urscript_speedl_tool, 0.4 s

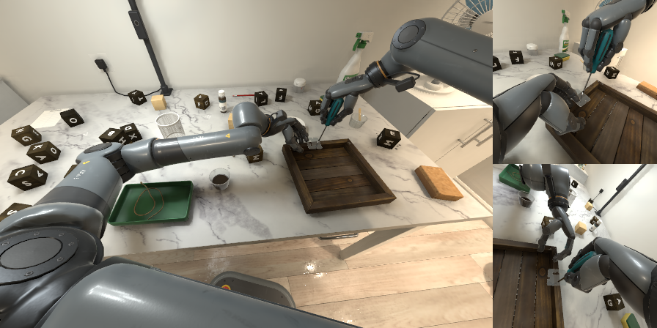R 265 302 442, 1 100 -2, -89 1 45, 1, tips 24 36 123, 25 62 126, 6 46 119, -14 43 56. L 184 374 408, 66 69 -29, -43 3 -90, 34, tips 17 -22 124, 26 -72 125, 6 -72 124, -15 -72 121. Base. Head 13 50. Camera 439, 0 76 65, 100 0 0

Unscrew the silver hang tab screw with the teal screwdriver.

speedl(in_tool([0.006, 0.004, 0.001, -0.02, -0.01, 1.12]), a=5) # right
rq_move(253) # right
set_thumb([0.000, 0.000, 0.000]) # right
set_index([0.000, 0.000, 0.000]) # right
set_middle([0.000, 0.000, 0.000]) # right
set_ring([0.000, 0.000, 0.000]) # right
speedl(in_tool([0.000, 0.000, 0.000, 0.00, 0.00, 0.00]), a=5) # left
rq_move(163) # left
set_thumb([0.000, 0.000, 0.000]) # left
set_index([0.000, 0.000, 0.000]) # left
set_middle([0.000, 0.000, 0.000]) # left
set_ring([0.000, -0.003, 0.001]) # left
set_base([0.000, 0.000, 0.000])
set_head([0.00, 0.00])
